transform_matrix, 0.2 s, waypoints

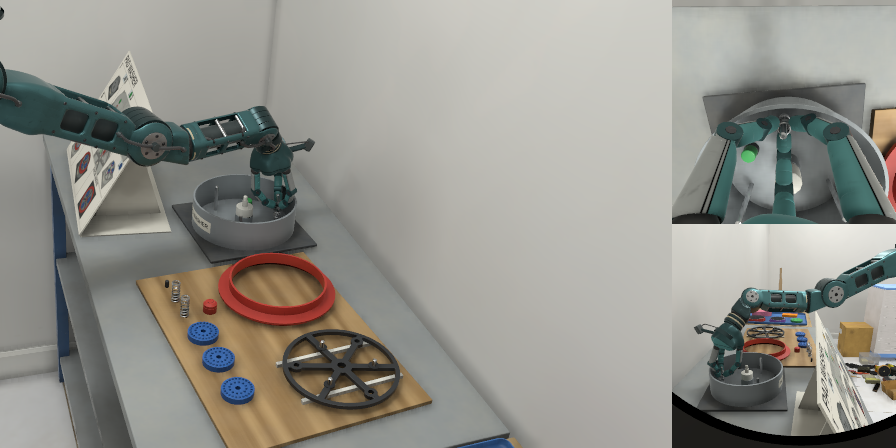R 708 230 60, 22 2 -97, -48 -87 -13, 11, tips 0 -15 152, 13 8 152, -10 6 152. Base. Camera 75 -1301 945, 40 78 -49, 91 -39 13
matrix: 0.851 -0.476 0.222 0.708 -0.492 -0.870 0.020 0.230 0.183 -0.126 -0.975 0.060; gripper: 0.011; thumb: 0.000 -0.015 0.152; index: 0.013 0.008 0.152; middle: -0.010 0.006 0.152
base: 0.000 0.000 0.000

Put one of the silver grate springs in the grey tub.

matrix: 0.851 -0.475 0.224 0.709 -0.492 -0.871 0.020 0.230 0.186 -0.128 -0.974 0.060; gripper: 0.000; thumb: 0.000 -0.009 0.149; index: 0.007 0.003 0.148; middle: -0.005 0.002 0.149
